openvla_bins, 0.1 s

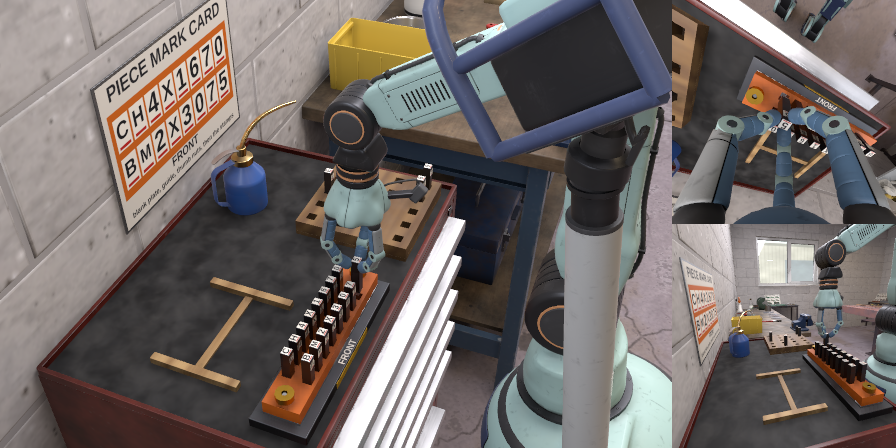R 32 53 1208, 1 79 61, -38 57 -73, 12, tips 0 -13 145, 13 7 146, -12 7 146. Base. Camera 933, -2 -77 -64

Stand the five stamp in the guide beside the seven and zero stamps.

128 131 131 128 128 128 0 128 127 128 128 128 128 128 128 128 128 128 128
